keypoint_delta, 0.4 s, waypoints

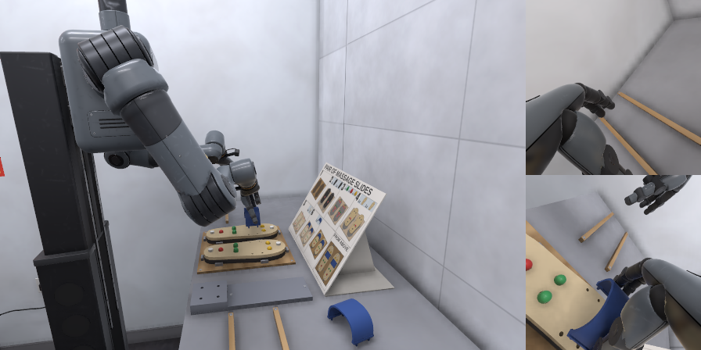R -48 385 1005, 25 97 5, -13 -2 99, 78, tips 17 -2 125, 28 94 125, 6 93 124, -14 43 57. L -154 321 1218, -1 100 0, -22 0 -98, 96, tips 16 13 122, 29 -106 123, 6 -107 125, -13 -40 67. Base. Camera 479, -1 23 97, 100 3 0

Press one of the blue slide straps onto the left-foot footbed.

R499516504499500518501499488t501511501i500495501m500494500r500500500 L500500499t500500500i501499500m500500500r500500500 B500500500
